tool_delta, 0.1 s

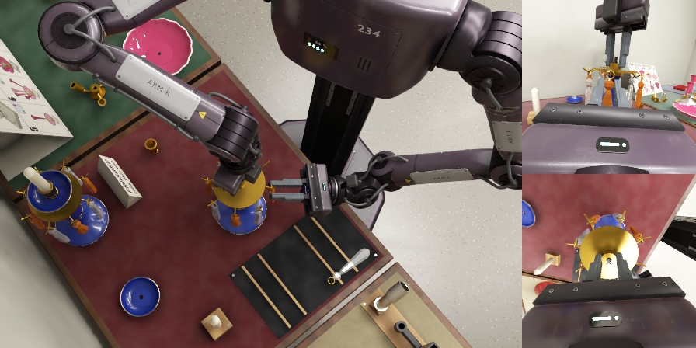R -29 1156 386, 0 100 0, 49 0 87, 25. L 48 1202 378, -95 -29 -9, -10 0 100, 17. Base. Camera 1387, 1 95 33, 100 -2 0

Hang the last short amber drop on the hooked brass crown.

R500500499500500500475 L495501501500501500519
